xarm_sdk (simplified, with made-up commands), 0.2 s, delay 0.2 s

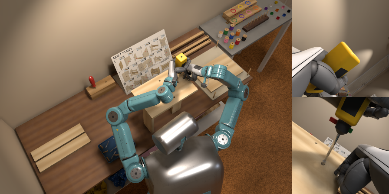R 478 -180 1186, 16 32 -93, 90 33 27, 0, tips 21 44 80, 17 50 125, 6 44 74. L 473 -178 1346, 13 -99 6, -99 -13 0, 0, tips 17 -39 119, 21 -51 121, 5 -42 119. Base. Camera -243 285 2397, 48 -16 -86, -34 -94 -2
right.set_servo_cartesian([478.3, -179.6, 1185.6, 163.7, -13.4, 114.2])
right.set_gripper_position(0)
right.move_thumb(21.5, 43.6, 80.4)
right.move_index(16.8, 50.0, 125.1)
right.move_middle(5.7, 43.7, 74.1)
left.set_servo_cartesian([473.3, -177.6, 1346.1, 1.4, -86.7, 95.9])
left.set_gripper_position(0)
left.move_thumb(17.2, -38.9, 119.3)
left.move_index(20.8, -51.4, 121.2)
left.move_middle(5.0, -41.8, 119.3)
base.move(0.0, 0.0, 0.0)

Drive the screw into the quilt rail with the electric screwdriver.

right.set_servo_cartesian([482.9, -179.0, 1171.1, 165.2, -13.1, 114.1])
right.move_thumb(21.9, 44.4, 80.5)
right.move_index(15.9, 57.8, 126.1)
right.move_middle(5.7, 43.7, 74.0)
left.set_servo_cartesian([478.1, -181.1, 1330.6, 18.7, -85.3, 77.1])
left.move_thumb(19.7, -64.4, 106.4)
left.move_index(19.6, -31.8, 111.7)
left.move_middle(5.0, -38.8, 118.1)
base.move(0.0, -0.1, 0.0)
